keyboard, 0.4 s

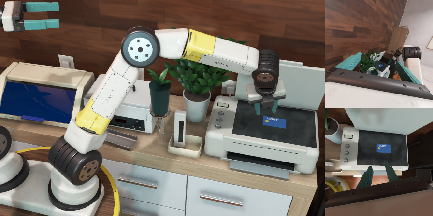R 346 824 1002, 23 90 37, 97 -23 -3, 40. L -324 521 1083, 97 7 21, 21 -1 -98, 110. Camera 1103, 0 63 77, 100 0 0

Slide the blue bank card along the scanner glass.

R> d49 f45 w52 i10 e9 j10
